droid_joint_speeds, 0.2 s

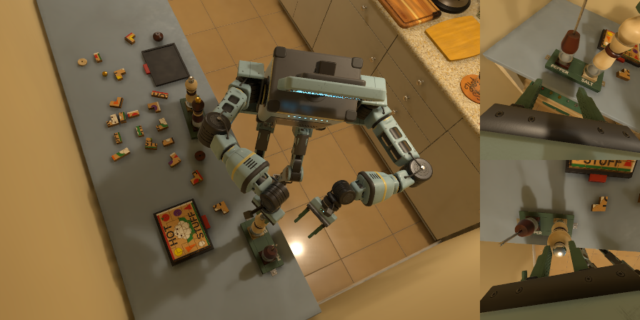R joints 142 23 -105 76 -67 92 93, 574 -145 230, 1 -1 -100, -69 -73 0, 34. L joints 113 38 -90 112 -123 46 41, 568 32 129, 53 -55 -64, -71 -70 0, 68. Torso joints 413. Base. Camera 994 -328 1514, -44 6 -90, -8 99 10

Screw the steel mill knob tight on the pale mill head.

[-0.16, 0.01, 0.26, -0.04, -0.17, 0.17, -2.06, 0.69, 0.00, 0.01, 0.00, 0.00, 0.00, 0.00, 0.00, 0.38, 0.000, 0.000, 0.000, 0.00]
